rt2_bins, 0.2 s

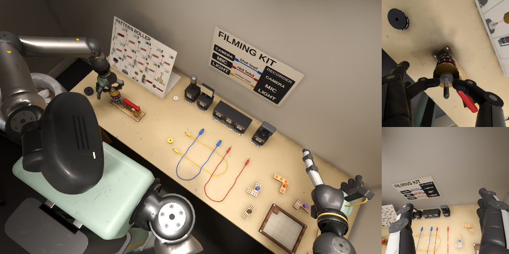R 399 -536 600, 92 9 -39, 2 -98 -20, 126, tips 0 -75 145, 23 74 147, 0 74 147, -23 74 147. L 449 396 133, 0 0 -100, 75 -66 0, 21, tips 0 21 129, 23 -77 145, 0 -17 131, -23 -78 145. Base. Camera 64 -264 1217, 36 17 -92, 52 -86 4

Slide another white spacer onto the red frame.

0 128 128 128 128 128 128 0 128 128 128 128 128 128 128 128 128 128 128 128 128 128 128 128 128 128 203 128 130 128 128 126 127 128 126 128 128 127 127 128 128 128
